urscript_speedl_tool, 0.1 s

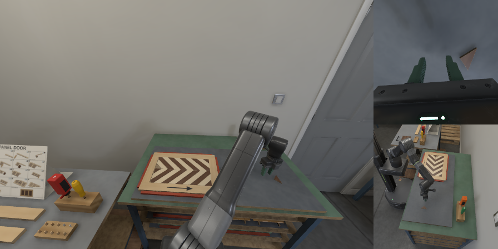R 501 645 555, 0 100 0, 98 0 19, 39. Base. Camera 1517, 0 47 88, 100 0 0

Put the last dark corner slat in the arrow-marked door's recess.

speedl(in_tool([-0.038, 0.193, 0.026, 0.03, 0.00, 0.59]), a=5)
rq_move(165)
set_base([0.000, 0.000, 0.00])
